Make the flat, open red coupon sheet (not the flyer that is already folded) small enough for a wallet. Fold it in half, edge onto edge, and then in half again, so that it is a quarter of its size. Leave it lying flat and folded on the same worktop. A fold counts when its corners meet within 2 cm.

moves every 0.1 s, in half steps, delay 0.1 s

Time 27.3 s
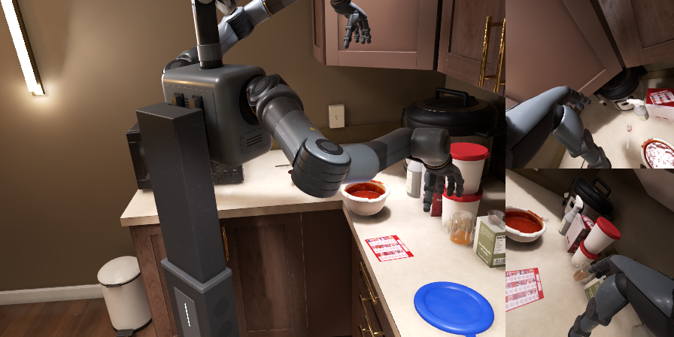C523 R615636489500600500570500571096t517487622i529606623m506607625r482607621e528575417 L585541596501600500429500430096t517513622i529394623m506393625r482393621e488519611

hold
R492512510500506500500t500504501i500496501m500495500r500495500e491526505
R481526520499512502500t500510502i499490501m500489500r501490500e485550511
R472542532499520502500t500510501i499488501m500488500r501488500e483556515
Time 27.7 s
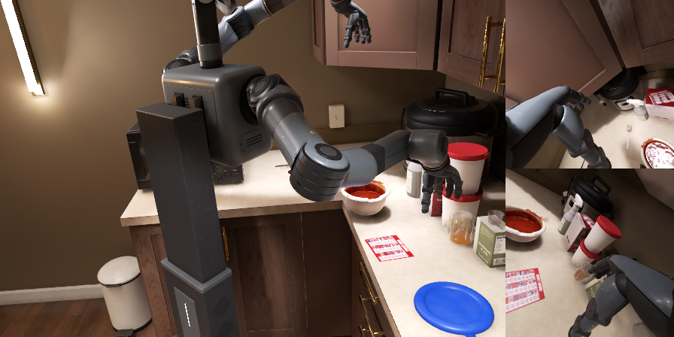C523 R613638490500600500572500569096t517490623i529603624m506604625r482603621e527578417 L585541596500600500429500430096t517513622i529394623m506393625r482393621e488519611

R465554540500526504500t500512500i499488500m500488500r501489500e484558519
R460562547502528505500t500511500i499489500m500488500r501488500
R459566548500530504500t500512500i499489500m500488500r501488500
R459568550501530503500t500514500i499489500m500488500r501488500
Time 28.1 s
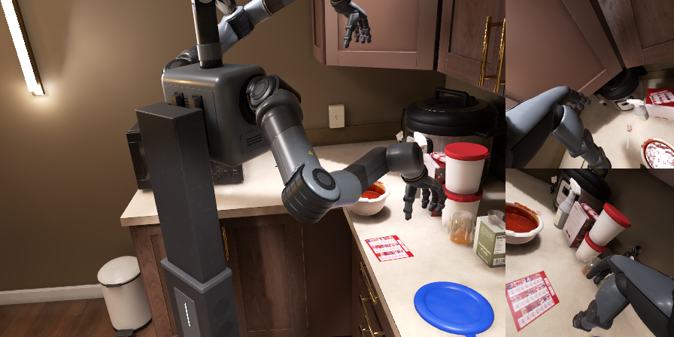C523 R606650499496600501585503553066t517505624i527587625m506587625r484588621e523591422 L585541596500600500429500430096t517513622i529394623m506393625r482393621e488519611

R459568550501530503500t500512500i499489500m500488500r501488500
R457568548500530504500t500510500i499488500m500488500r501488500
R457566548500530504500t500509500i499488500m500488500r501488500
R461560545501528503500t500509500i499494500m500495500r500495500
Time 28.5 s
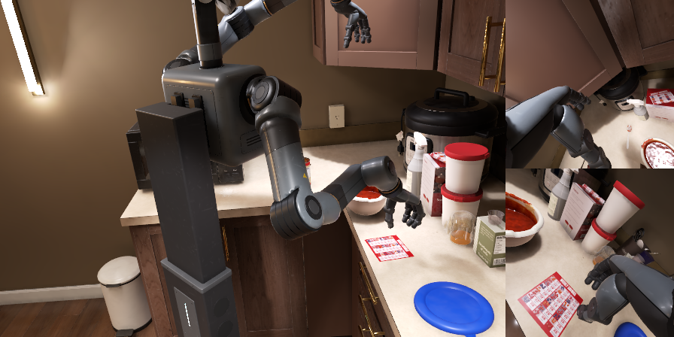C523 R598664509494600502594505535039t517518624i526574625m506574625r485574621e516608432 L585541596500600500429500430096t517513622i529394623m506393625r482393621e488519611

R465552540501524503500t500505500m500498500r500496500
R474540528501518503500t500508498i499493498m500496499
R484528519501512503500t500501500i500498500m500497500
R492514510t500504499i500497499m500499499
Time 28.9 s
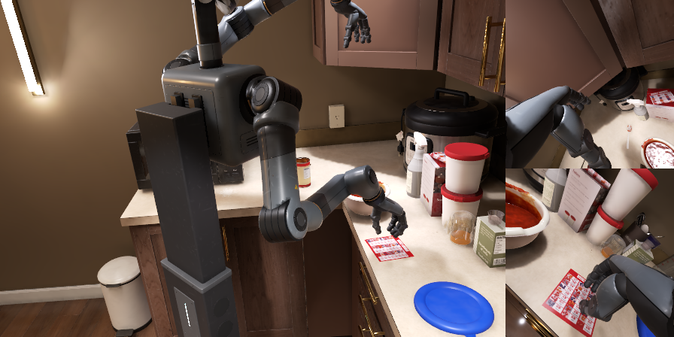C523 R590676518492600505599507516020t517528623i525564624m506566624r486567621e509618443 L585541596501600500429500430096t517513622i529394623m506393625r482393621e488519611

Rt501513497i499493498m500497499
Rt500501500i500499500m500499500
Rt500505499i500498500m500497500
Rt499493502i500506502m500502501
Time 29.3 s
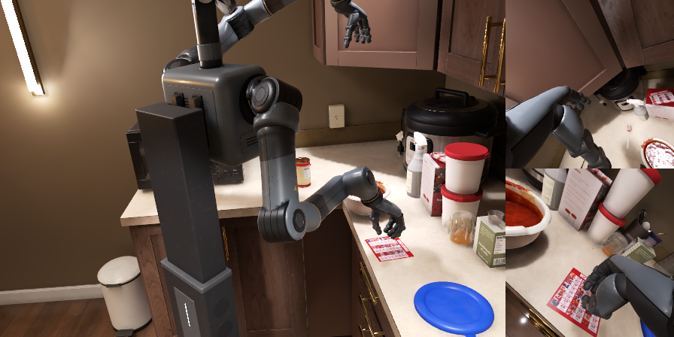C523 R589677518492600505599507514012t517534622i525561624m506564624r486566621e509619445 L585541596500600500429500430096t517513622i529394623m506393625r482393621e488519611

hold
Rt497479501
Rt495469500i500501500
Rt496471500
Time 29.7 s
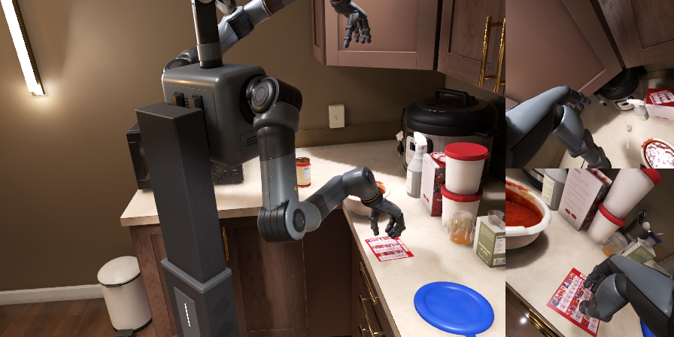C523 R589677518492600505599507515029t515520624i525566625m506566625r486566621e509619445 L585541596501600500429500430096t517513622i529394623m506393625r482393621e488519611

Rt497475498
Rt498480496
Rt498481494
Rt498488495
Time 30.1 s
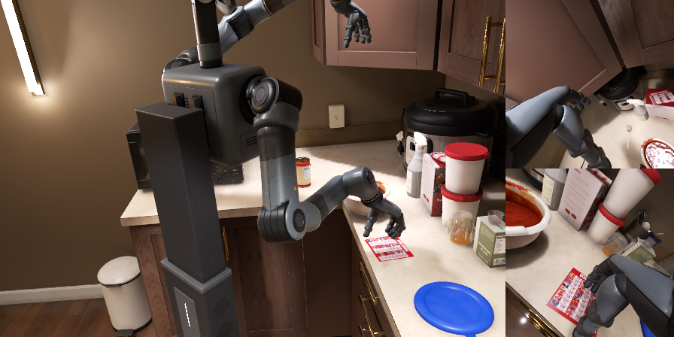C523 R589677518492600505599507515062t511487621i525566625m506566625r486566621e509619445 L585541596501600500429500430096t517513622i529394623m506393625r482393621e488519611

hold
hold
hold
R503514497
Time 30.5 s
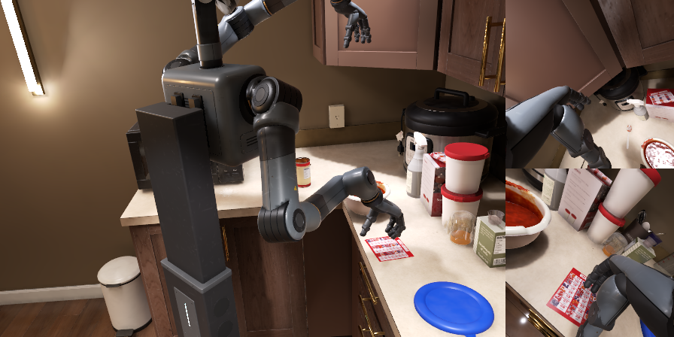C523 R589677518492600505599507515071t509478617i525566625m506566625r486566621e509619445 L585541596501600500429500430096t517513622i529394623m506393625r482393621e488519611

R508530497500502500500
R510536497
R510534497
R507528498e508502501
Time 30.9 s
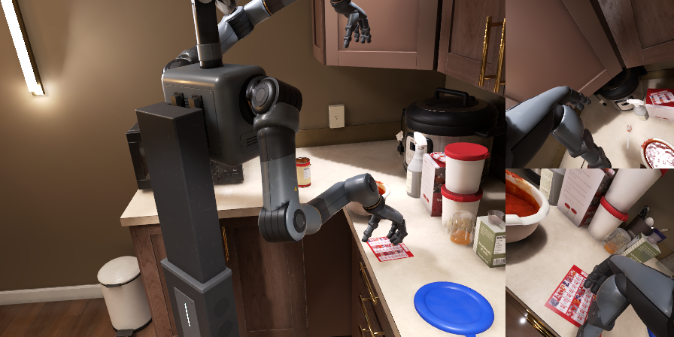C523 R591683518492600505599507514071t509478617i525566625m506566625r486566621e509620446 L585541596501600500429500430096t517513622i529394623m506393625r482393621e488519611

R503520499
R500516500
R500514500
R500510500
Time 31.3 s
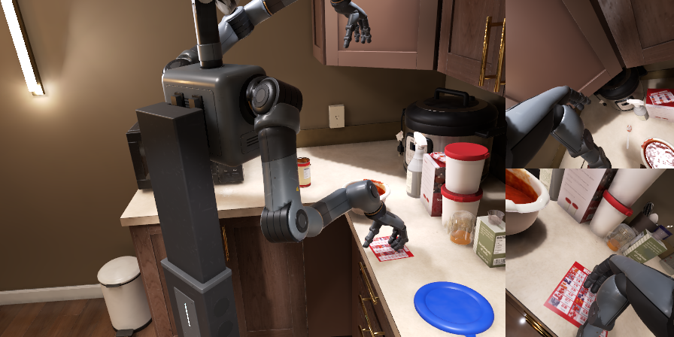C523 R592687518492600505599507514071t509478617i525566625m506566625r486566621e510621447 L585541596500600500429500430096t517513622i529394623m506393625r482393621e488519611

hold
hold
hold
R480504501499508502500
R461502502500518500500
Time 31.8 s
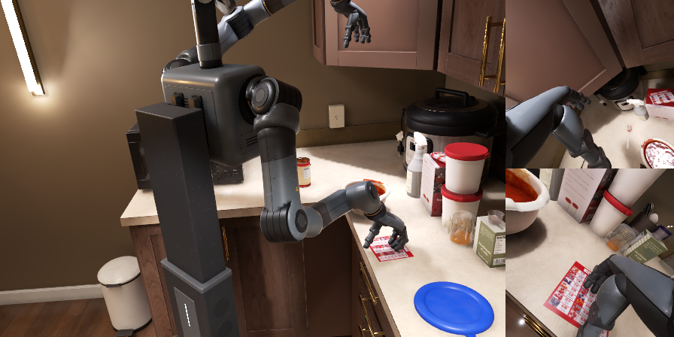C523 R592688518492600505599507514070t509478617i525565625m506565624r486566621e510621447 L585541596501600500429500430096t517513622i529394623m506393625r482393621e488519611

R448504501499518491500
R444506501498514482500
R446506500501510477500e429486506
R453508499501506470500e446480496
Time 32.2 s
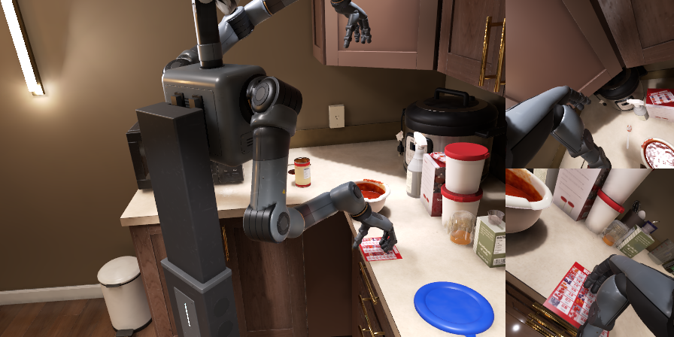C523 R583688518500600505600500502071t509478617i525565625m506565624r486566621e498621450 L585541596500600500429500430096t517513622i529394623m506393625r482393621e488519611

R466508499500504468500e468482489
R478510500500502468500e479490494
R487510499500500468500
R489510500500500468500m500499500
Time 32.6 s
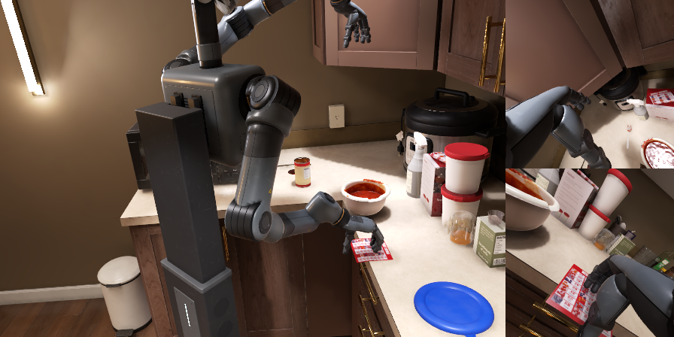C523 R576689518524597505597476499071t509478617i525565625m506566624r486566621e489618449 L585541596501600500429500430096t517513622i529394623m506393625r482393621e488519611

R491510501502502468500
R491510501502502468500m500498500
R493510502501502470500m500497500
R496510500501502475500m500496500
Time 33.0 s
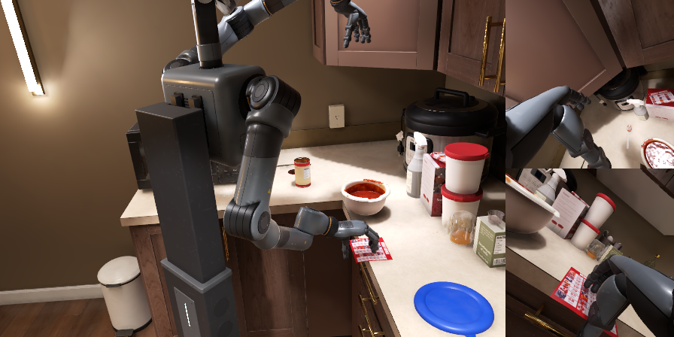C523 R575690518547588505588453498071t509478617i525565625m506566625r486566621e489618449 L585541596501600500429500430096t517513622i529394623m506393625r482393621e488519611

R498508499501500486500m500496500
Rm500495499
R500504500m500495498
hold
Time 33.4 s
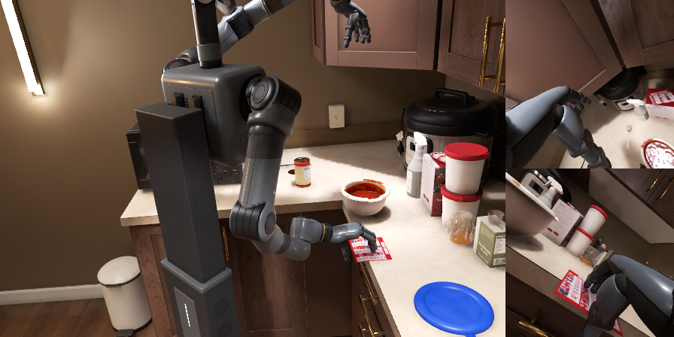C523 R575691518558582505582442497071t509478617i525565625m506565625r486566621e492619450 L585541596501600500429500430096t517513622i529394623m506393625r482393621e488519611

Rt500503501m500496497
Rt502513506m500497498
R498504499t503520506m500499499
Rt504526506m500500501
Rt504526504m500501502
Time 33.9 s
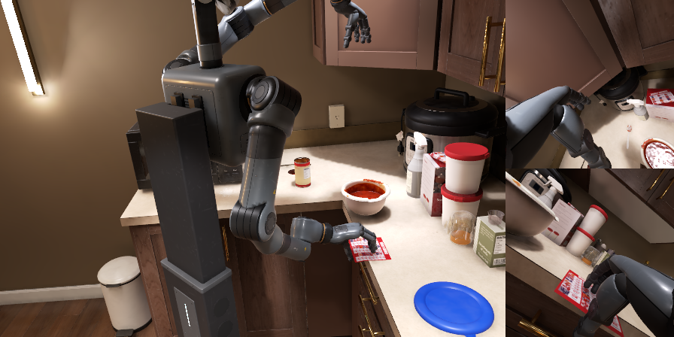C523 R575691518557582505582443497054t511494623i525565625m506565623r486566621e492619450 L585541596501600500429500430096t517513622i529394623m506393625r482393621e488519611

Rt504526500m500502503
Rt503519499
Rt502511498
Rm500497500
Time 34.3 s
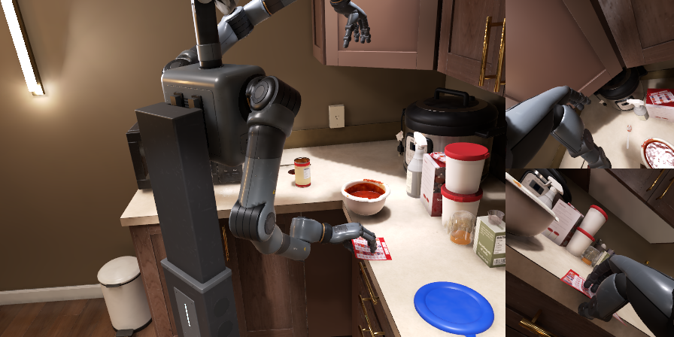C523 R575691518557582505582443497027t516523624i525565625m506568626r486566621e492619450 L585541596501600500429500430096t517513622i529394623m506393625r482393621e488519611

Rm500495498
Rm500493496
hold
Rm500493495
Rm500495497
